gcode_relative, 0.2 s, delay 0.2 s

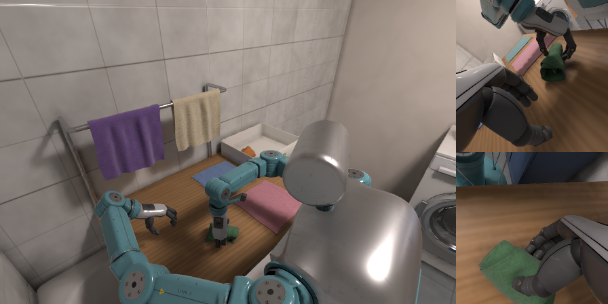R 434 27 46, 26 -44 -86, -44 74 -51, 41, tips 15 19 124, 21 75 125, 4 74 125. L 588 183 97, -6 -19 -98, 31 93 -20, 46, tips 15 -16 124, 21 -77 125, 4 -77 125. Base. Camera 30 456 762, 57 -64 -51, -75 -66 -1

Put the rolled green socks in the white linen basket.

T1 G91 G1 X-1.5 Y1.5 Z1.2 A2.4 B1.6 C0.0 S39.9
T2 G91 G1 X0.0 Y0.0 Z0.0 A0.0 B0.0 C0.0 S46.6
